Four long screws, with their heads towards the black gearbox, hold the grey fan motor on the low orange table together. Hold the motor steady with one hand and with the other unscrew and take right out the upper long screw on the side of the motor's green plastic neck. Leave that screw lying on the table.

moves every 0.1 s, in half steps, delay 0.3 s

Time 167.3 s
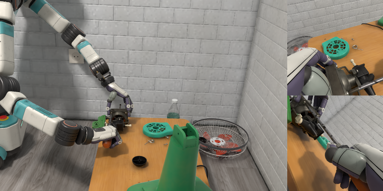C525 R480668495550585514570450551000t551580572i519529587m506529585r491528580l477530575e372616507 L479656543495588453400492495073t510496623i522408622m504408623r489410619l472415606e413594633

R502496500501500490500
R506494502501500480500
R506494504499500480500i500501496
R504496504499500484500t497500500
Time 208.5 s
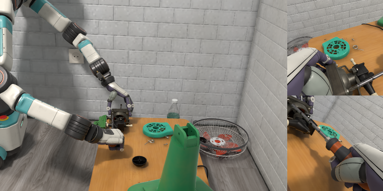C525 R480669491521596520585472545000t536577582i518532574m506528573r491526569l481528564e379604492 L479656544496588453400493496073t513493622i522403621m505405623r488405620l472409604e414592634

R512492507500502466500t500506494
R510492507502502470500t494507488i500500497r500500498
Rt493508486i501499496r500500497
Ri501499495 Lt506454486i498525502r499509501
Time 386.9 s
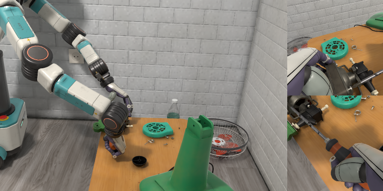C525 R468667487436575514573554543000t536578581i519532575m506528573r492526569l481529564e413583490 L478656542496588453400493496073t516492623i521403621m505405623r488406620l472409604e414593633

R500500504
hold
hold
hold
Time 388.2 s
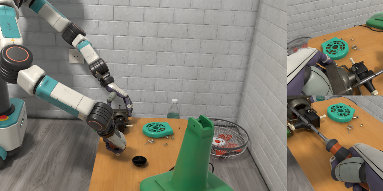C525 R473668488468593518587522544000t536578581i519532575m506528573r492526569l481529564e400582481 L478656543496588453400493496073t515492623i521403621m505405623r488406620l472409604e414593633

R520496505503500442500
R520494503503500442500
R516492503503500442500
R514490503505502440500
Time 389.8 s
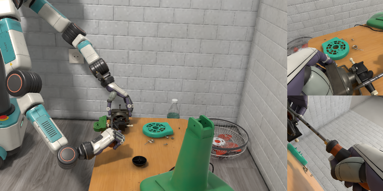C525 R489660489583550526537416540000t538578583i519532576m506529574r492526569l481528564e394609505 L479656543496588453400493496073t516492623i521403621m504405623r488405620l472409604e414593634

R484516499494500566500e445462435
R482514501494500568500e476440427
R480512501496500568500e506422422
R478508499496500568500 Lt500454486r500506501
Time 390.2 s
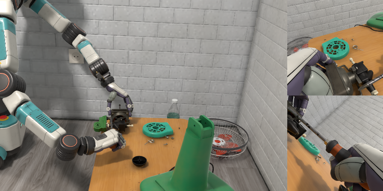C525 R486665487559577525565437542000t537578580i520531575m506529574r492526569l481528564e383608498 L479656543496588453400493496073t516492623i521403621m504405623r488406620l472409604e414593634

R476508497496500570500
R476504497496502570500
R474500497494502568500
R474496497494500568500
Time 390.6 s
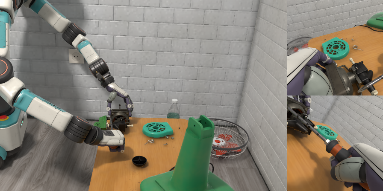C525 R480668487513597521587479545000t536578580i520531575m506529574r492526569l481528564e383593482 L479656543496588453400493496073t516492623i521403621m504405623r488406620l472409604e414593634

R476494497494500570500
R478492499496502566500 Lt499454486m501517499r500505500
R484490501497500550500
R492492506498500532500
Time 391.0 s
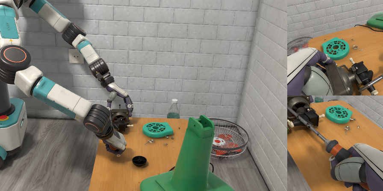C525 R472669486463591517585527544000t536578580i520531575m506529574r492526569l481528564e398582480 L479656543496588453400493495073t516492623i521403621m504405623r488406620l472409604e414593633

R498496508 Lt498454486r500507501
hold
R498500502500498500500
hold
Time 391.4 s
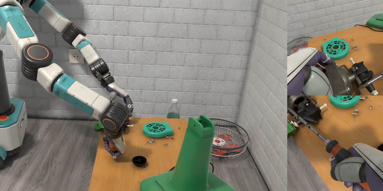C525 R468666486435575515573554542000t536578580i520531575m506529574r492526569l481528564e414583490 L479656543496588453400493495073t515492623i521403621m505404623r488405619l472409604e414593633

R500498500
R502496494500500496500
R507490484496500492500
R510484468493498484500
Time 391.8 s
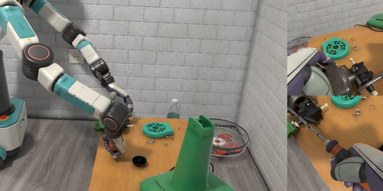C525 R468666486435575514572555543000t536578580i520531575m506529574r492526569l481528564e414583490 L479656543496588453400493495073t514492623i521403621m505404623r489405619l472409604e414593633

R512478455491498476500
R513474447489498473500
R515472445488496471500
R517476447488496469500
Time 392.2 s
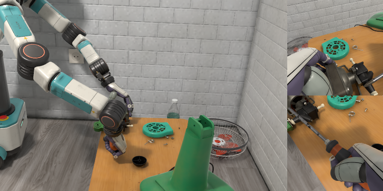C525 R470664479444582510578548541000t536578580i520531575m506529574r492526569l481528564e409580485 L479656543496588453400493496073t514492623i521403621m505404623r489405619l472409604e414593633

R517480451490498469500
R520492459490498471500e477482481
R524504469488498471500
R525516477488498471500
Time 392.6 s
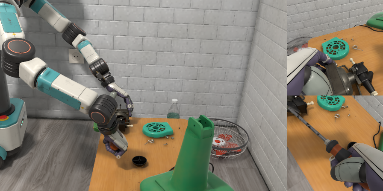C525 R474659469461592501585535540000t536578580i520531575m506529574r492526569l481528564e403576479 L479656543496588452400493496073t514492623i521403621m505404623r489405619l472409604e414593633

R525522483488496471500
R523524485489496473500
R519522487491498477500
R512520493493500486500
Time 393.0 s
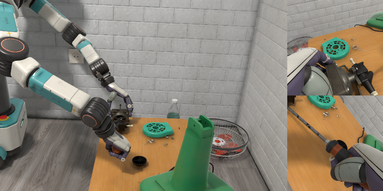C525 R480661462482598492590519539000t536578580i520531575m506529574r492526569l481528564e399575476 L479656543496588453400493496073t514492623i521403621m505404623r489405619l472409604e414593633

R506518496496500492500
R502512498
R500508500
hold
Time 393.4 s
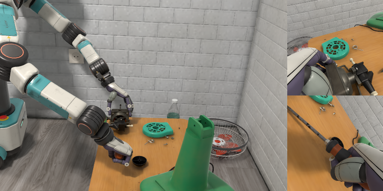C525 R484666459496599486592509539000t536578580i520531575m506529574r492526569l481528564e398579478 L479656543496588453400493495073t514492623i521403621m505404623r489405619l472409604e414593633

hold
hold
hold
hold
R498498500
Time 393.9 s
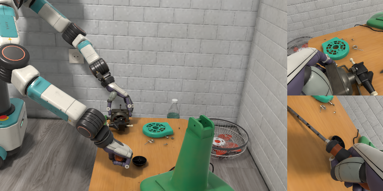C525 R485668459497599486592508539000t536578580i520531575m506529574r492526569l481528564e398581479 L479656543496588453400493495073t514492623i521403621m505404623r489405619l472409604e414593633

hold
hold
hold
Rt500492515i500498504m500502511r500503511l501501506
Rt499478530i501497503
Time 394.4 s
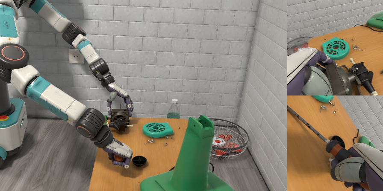C525 R484668459497599486592508539000t536578580i520531575m506529574r492526569l481528564e398581479 L479656543496588453400493495073t514492622i521403621m505404623r489405619l472409604e414593633

Rt499468533i501496501m500502510r500502510l501500506
Rt499464526i502495500m500501508r500501507l501500505
Rt500480511i502496501m500501507r500500506l500500505
Rt498509493i501498503m500501506r500500506l500500505
Rt496523486i500502508m500501506r499500506l500500505
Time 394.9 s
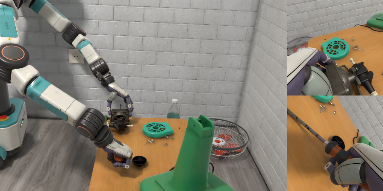C525 R484668459497599486592508539000t538561606i520529579m506531585r492528580l482529570e398581479 L479656543496588453400493495073t513492622i521403621m505404623r489405619l472409604e414593633

Rt495523485i499506512m500501506r499501506l500501505
Rt497522482i499509513l500501505 Lt500455486i500527503m501518499r499507501
Rt500520481i500510513l500501505
Rt502516482i500508511
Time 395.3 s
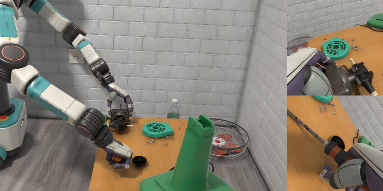C525 R484668459497599486592508539000t538553610i521526582m506532593r491528588l482529577e398581479 L479656543496588453400493495073t513492622i521403621m505404623r489405619l472409604e414593633

Rt501509486i500502505
Rt499500503i500502505m500504508r500505508l499503506
Rt493476526i500499503m500506509r499506509
Rt491462531i501497501m500506508r499506508l498503506
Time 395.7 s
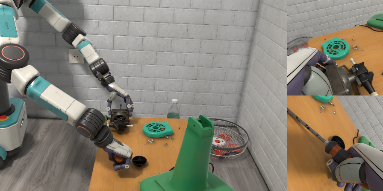C525 R484668459497599486592508539000t538575592i520537598m506533597r491530592l482529582e398581479 L479656543496588453400493495074t513492622i522402621m505404623r488405620l472409604e414593634

Rt494457526i501495500m499505507r499505507l498503505
Rt495455515i501497501m499504506r500504506l499504505
Rt498485506i500500503m500503505r500503505l500504505
Rt501510497i499505505r500503505l500504505 Lt502455486r499507501
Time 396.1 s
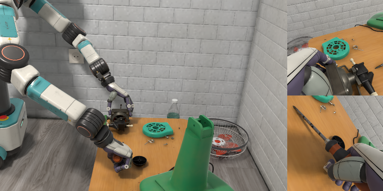C525 R484668459497599486592508539000t535557612i520537603m506538606r490535601l481532588e398581479 L479656543496588452400493495074t513492622i522402621m505404623r488405620l472409604e414593634

Rt505522493i500511508l500503504
Rt507529486i503515509l499503503
Rt503521489i503515508l498503503
Rt499509496i500510506l497503503
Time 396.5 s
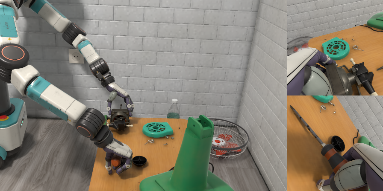C525 R484668459497599486592508539000t531528625i520536606m505542612r490540608l479536594e398581479 L479656543496588452400493495074t513492622i522402621m505404623r488405620l472409604e414593634

Rt495499503i498501502l498500502
Rt493499504i497491498
Rt497500502i499492497l499499500
R500500498502498500500t501503498i501500499l500500499
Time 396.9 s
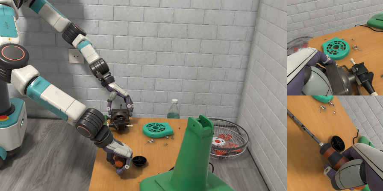C525 R484668459497599486592508539000t537554614i523554617m505542613r490541610l479541599e398581479 L479656543496588452400493495074t513492622i522402621m505404623r488404620l472409604e414593634

R500498498504496500500t504504496i502504501
R500498500506494498500t503503496i502505501m500501500r500501500l500501500 Lt503455486i498528502
R498500500506494498500t501501498i501504501m500502500r500502500l499501500
R498500500506496500500t500499499m501502500l499502501
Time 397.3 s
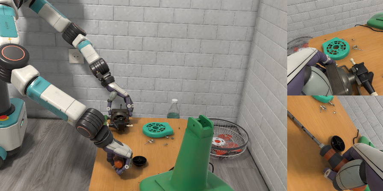C525 R484668459497599486591508540000t533549618i521551617m505542612r490541610l478541599e398581479 L479656543496588452400493495074t513492622i522402621m505404623r488404620l472409604e414593634

R498498498504496500500t494489503i500510503m502510504r500511505l495509505
R500498498504494498500t486475506i499520505m501518508r499519507l494515507
R500498500506494498500t482471506i499522504m500524508r499523508l495523507
R498498500506496500500t486478503i500518502m498525506r498523505l498522504
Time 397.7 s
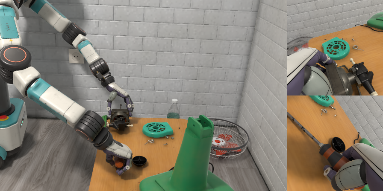C525 R484668459498600491590506544000t536551615i522557618m505544613r490543610l478542599e400583481 L479656544496588453400493495073t513492622i522402621m505404623r488405620l472409604e414593634

R498498498506496500500t492484501i499516500m497523503r499515503l499520501
R500498498506496498500t496490501i499511500m497517501r499514501l501514499
R500500500504496498500t498494501m499506501l502509499
R498500500504494500500i500501500m500499500l502505499
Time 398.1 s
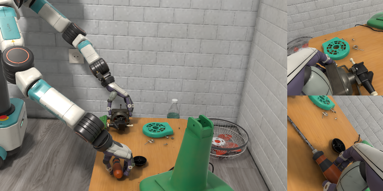C525 R484668459499600495588503547036t519523621i522580623m506569622r489567618l471565608e402584482 L479656544496588453400493495073t514492622i521402621m505404623r488405620l472409604e414593634

R498500498506494500500i500499500l501504499
Ri500498501r500501500l500503499
R500500502i500498500
Ri500498500l500499500
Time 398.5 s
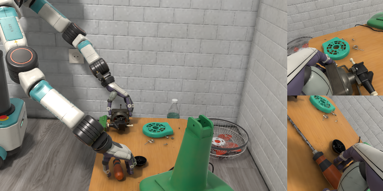C525 R484667459500600498586501551058t515514622i521590623m504583623r488580619l473580607e405584485 L479656544496588453400493495073t514492622i521402621m505404623r488405620l472409604e414593634

Ri500497500
Ri500497500
Ri500497500
Ri500497500
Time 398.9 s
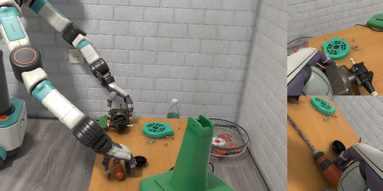C525 R484667459500600500585500552056t515513622i521588623m504581623r488581619l473582606e407584486 L479656544496588453400493495073t514492622i521402621m505404623r488405620l472409604e414593634

hold
Ri500498500
Ri500498500
hold
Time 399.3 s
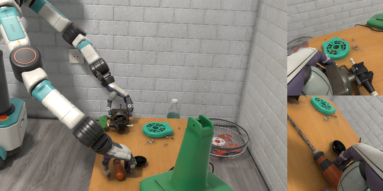C525 R484667459500600500585500552054t515514622i521583623m504581623r488581619l473581606e407584486 L479656544496588453400493495073t514492622i521402621m505404623r488405620l472409604e414593634

hold
R502494500
R502488500
R502476504
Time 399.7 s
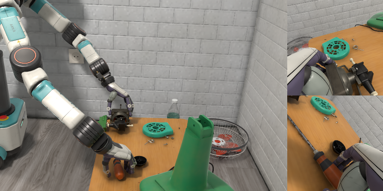C525 R484667459500600500585500552053t515514622i521582623m504581623r488581619l473581606e407584486 L479656544496588453400493495073t514492622i521402621m505404623r488405620l472409604e414593634

R501466510
R499458516
R497456522
R497466520
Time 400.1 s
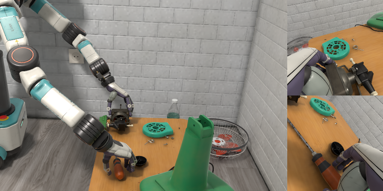C525 R484665459500600500585500552053t515514622i521581623m504581623r488581619l473581606e404583484 L479656543496588453400493495073t514492622i521402621m505404623r488405620l472409604e414593634

R497480514
R498490506
hold
hold
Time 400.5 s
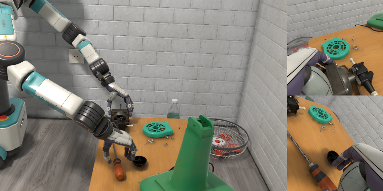C525 R484656464500600500585500552053t515514622i521581623m504581623r488581619l473581606e395577476 L479656543496588453400493495073t514492622i521402621m505404623r488405620l472409604e414593634

R500500500
hold
Rt500498500i500503500m500496499r500499500
Rt500491501i498510499m500485496r500489498l500497501
Rt500482500i496517497m501468482r501467486l503479499
Rt500480500i495518496m502466473r503457469l507461486
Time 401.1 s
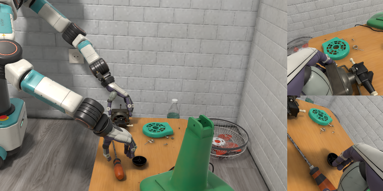C525 R484655464500600500585500552053t515514622i521581623m504581623r488581619l473581606e395577475 L479656543496588453400493495073t514492622i521402621m505404623r488405620l472409604e414593634

Rt500485499m502472471r504464463l508458469
Ri498506498m501486482l507474470
Rm501494491l503492481
Rm500498496r500499495l502498493
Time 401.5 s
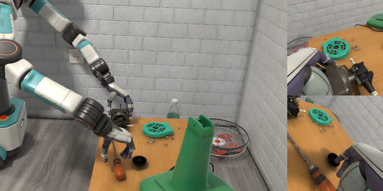C525 R484655464500600500585500552062t515498623i517597620m505551607r488549606l474559605e395577475 L479656543496588453400493495073t514492622i521402621m505404623r488405620l472409604e414593634

R500500502t500502500i500499501l502499494
R500498508502502498500t500505500i500496502
R497496518504506498500t500508500i500493502
R492492536510510501500t500510500i500491503e479482485
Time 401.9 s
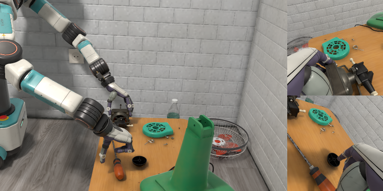C525 R484655464500600500585500552065t515490622i515603618m506537588r492531578l481533575e395577475 L479656543496588453400493495073t514492622i521402621m505404623r488405620l472409604e414593634

R489490550514512501500t500510499i500490501e475476481
R487490559516514499500t500510494i500492498e471476480
R487490563518516497500t500511487i500492492
R487488563518516499500t500509487i500491488
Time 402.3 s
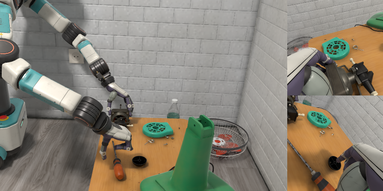C525 R483654469501600504588497548053t515498622i515596621m506536587r491531578l481532571e392575473 L479656543496588453400493495073t514492622i521402621m505404623r488405620l472409604e414593633

R487488563518516499500t501509490i501490487
R487488563518516499500t501509494i501490491
R487490563518516499500t501510495i501490495
R487490563518516499500t501511497i501491498
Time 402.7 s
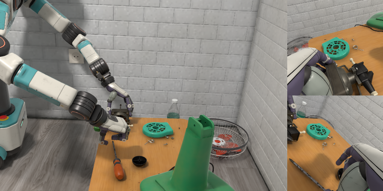C525 R480651485503598518593491535032t515513610i515583612m506536587r491531578l481532571e385568469 L479656543496588453400493495073t514492622i521402621m505404623r488405620l472409604e414593634

R487488563518516497500t501511498i501491499
R486488565518516497500t501510499i501491499
R487490563518516499500i501490499
R487490561518514499500t500505500i500495499
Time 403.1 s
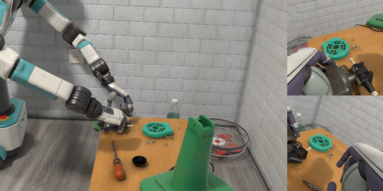C525 R477649498506595529596487523015t517524604i517572605m506536587r491531578l481532571e383564467 L479656543496588453400493495073t514492622i521402621m505404623r488405620l472409604e414593634

R489492559516512499500t500504500i501496499
R493500552510510499500t500499498i501494497m500500498r500499499l501500499
R496504540506506500500t500495500i500499500m500500499r500500501l501500500
R496508532t500498501i500500501
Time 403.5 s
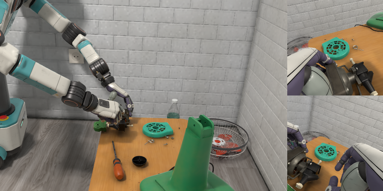C525 R474646512512591541598483509000t518534604i518561604m506536587r491531578l481532571e384560466 L479656543496588453400493495073t514492622i521402621m505404623r488405620l472409604e414593634

R497512528t500502501m500500501 Lt501455486m499518499r501507501
R499512528t500504500
R498512530t501505498i501495497m500500499r500500498l501500499
R499512528t501512493i502488492m500498496r500499496l501499497
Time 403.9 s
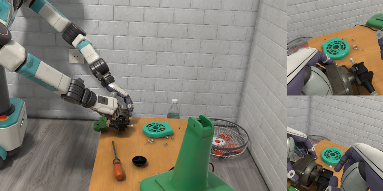C525 R473647522514588545598483503000t518532603i519559604m506536586r492531578l482532571e389558467 L479656543496588453400493495073t514492622i521402621m505404623r488405620l472409604e414593633

R499510526t500501500i499500500m500500501r500500499l501500500
R499510526i498505503m500501502r500500501
R499510526t499496503l500501502
R499508518
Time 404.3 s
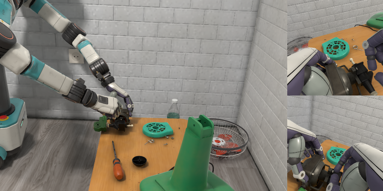C525 R473650528514588545598483503000t518539602i521554601m506536585r492531577l482532570e392561468 L479656543496588453400493495073t514492622i521402621m504404623r489405620l472409604e414593633

R499504510t500499501
hold
hold
Lm501518499r499506501
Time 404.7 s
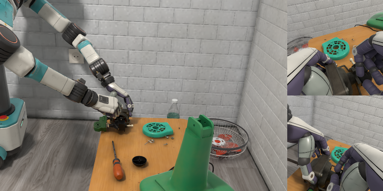C525 R472652533514588545598483503000t517537603i519559604m506537587r492531578l482532571e393564470 L479656543496588453400493495073t514492622i521402621m504404623r489405620l472409604e414593634

hold
hold
hold
hold
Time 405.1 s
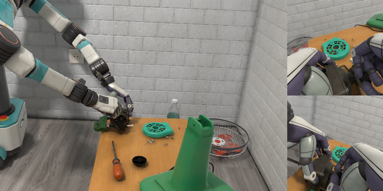C525 R472652534514588545598483503000t518537604i519559604m506537587r492531578l482532571e394564470 L479656543496588453400493495073t514492622i521402621m504404623r489405620l472409604e414593634

hold
hold
hold
hold
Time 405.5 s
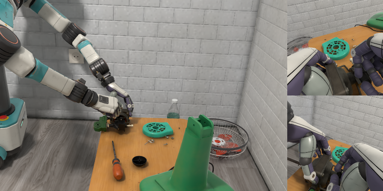C525 R472652534514588545598483503000t518537604i519559604m506537587r492531578l482532571e394564470 L479656543496588453400493495073t514492622i521402621m505404623r488405620l472409604e414593634

hold
hold
hold
hold
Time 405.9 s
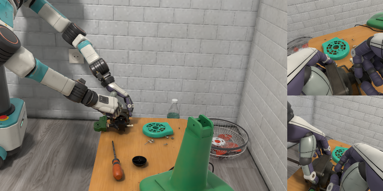C525 R472652534514588545598483503000t518537604i519559604m506537587r492531578l482532571e394564470 L479656543496588453400493495073t514492622i521402621m505404623r488405620l472409604e414593634

hold
hold
hold
hold
